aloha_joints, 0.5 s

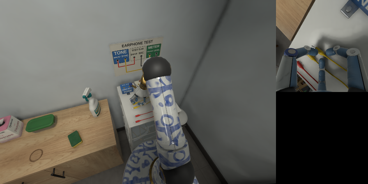R joints -9 42 -15 97 37 57 41, 520 74 8, -13 35 -93, 34 -86 -38, 24, tips 0 -20 133, 18 10 133, -17 10 132. Torso joints 551. Base. Head -9 48. Camera 18 139 693, 66 -10 -74, -16 -99 0
[-0.157, 0.740, -0.257, 1.692, 0.642, 0.994, 0.722, 0.17, 0.000, -0.020, 0.133, 0.018, 0.010, 0.133, -0.017, 0.010, 0.132, 0.551, 0.000, 0.000, 0.000, -0.156, 0.840]

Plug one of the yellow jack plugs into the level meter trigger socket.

[-0.155, 0.752, -0.253, 1.692, 0.647, 0.982, 0.716, 0.11, 0.000, -0.015, 0.132, 0.014, 0.008, 0.132, -0.013, 0.007, 0.132, 0.551, 0.000, 0.000, 0.000, -0.159, 0.839]
